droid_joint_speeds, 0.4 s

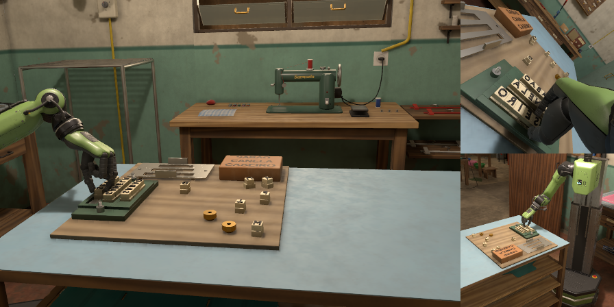R joints -11 30 127 -87 33, 399 -329 51, -5 -19 -98, 92 -38 3, 10, tips 15 29 124, 15 65 125, 7 43 70, -10 41 63. Torso joints 734. Base. Camera 481 -1369 407, 22 94 -27, 97 -23 -3

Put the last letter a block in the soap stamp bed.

[0.11, 0.03, 0.13, -0.25, 0.01, 0.88, 0.000, -0.003, 0.000, 0.000, 0.000, 0.000, 0.000, 0.000, 0.005, 0.000, -0.001, 0.004, 0.000, 0.000, 0.000, 0.000]
